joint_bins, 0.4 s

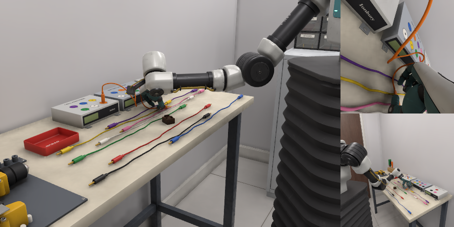R joints 35 -1 56 -46 -92 50, 514 -347 6, -41 -23 -88, 50 -86 -1, 12, tips 17 28 106, 17 67 108, 6 43 74, -10 40 66, -22 39 59. Torso joints 362. Base. Camera 599 807 390, -11 -94 -33, -99 12 -1

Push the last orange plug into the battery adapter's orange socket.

141 129 105 130 115 155 26 128 129 128 129 126 127 128 128 127 128 128 128 128 128 128 128 128 128 128
